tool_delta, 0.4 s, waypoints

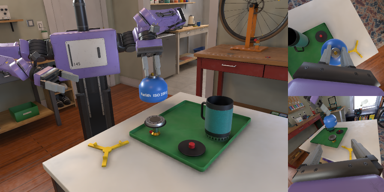R -315 252 805, 94 28 -21, -25 9 -96, 94. L 19 217 757, 8 86 -51, -99 1 -14, 32. Camera 506, -2 37 93, 100 6 0

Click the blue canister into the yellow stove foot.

R500499499500500500500 L476633584486501521468
